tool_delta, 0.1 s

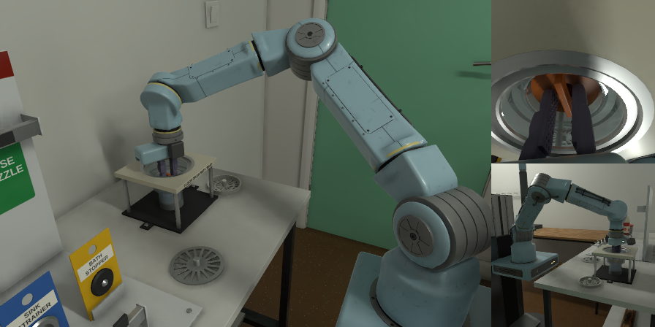R -176 420 774, 0 100 -1, 77 1 64, 17. Camera 508, 0 45 89, 100 0 0

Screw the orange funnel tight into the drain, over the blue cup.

R499500502500500500500
